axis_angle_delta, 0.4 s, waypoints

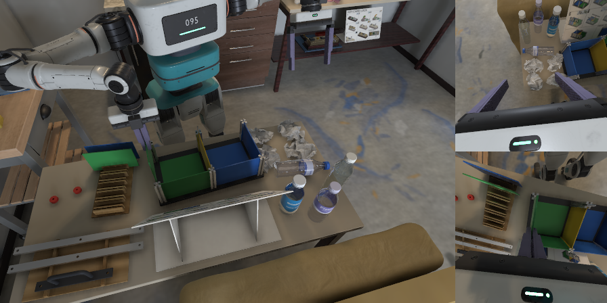R 361 -307 984, 0 0 -100, 25 97 0, 3. L 429 311 1109, 42 -12 -90, -29 -96 0, 128. Base. Camera 939 -373 1616, -52 34 -79, 54 84 1

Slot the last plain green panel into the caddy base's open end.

right position: 0.0 0.0 -0.9; rotation: 0.42 -0.90 -0.13 0.1; gripper: 0.0
base: 0.0 0.0 0.0
